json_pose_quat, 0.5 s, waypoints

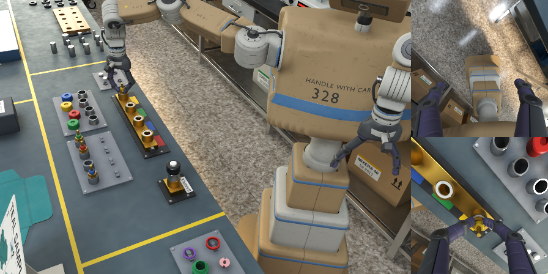R -131 -747 62, 0 0 -100, -19 -98 0, 13, tips 0 -16 144, 0 14 146. L 283 31 193, 0 0 -100, 0 -100 0, 126, tips 0 75 146, 0 -74 147. Base. Camera 1032 -276 828, -77 -10 -63, -15 99 4
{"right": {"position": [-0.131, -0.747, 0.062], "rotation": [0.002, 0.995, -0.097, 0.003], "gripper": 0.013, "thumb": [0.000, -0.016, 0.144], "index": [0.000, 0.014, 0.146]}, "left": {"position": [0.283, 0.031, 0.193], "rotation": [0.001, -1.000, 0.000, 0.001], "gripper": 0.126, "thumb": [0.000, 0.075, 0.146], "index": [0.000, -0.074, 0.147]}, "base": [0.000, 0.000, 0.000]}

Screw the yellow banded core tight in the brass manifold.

{"right": {"position": [-0.136, -0.745, 0.062], "rotation": [0.001, 0.960, -0.279, 0.001], "gripper": 0.000, "thumb": [0.000, 0.008, 0.132], "index": [0.000, -0.026, 0.119]}, "left": {"position": [0.282, 0.031, 0.192], "rotation": [0.001, -1.000, 0.000, 0.000]}}
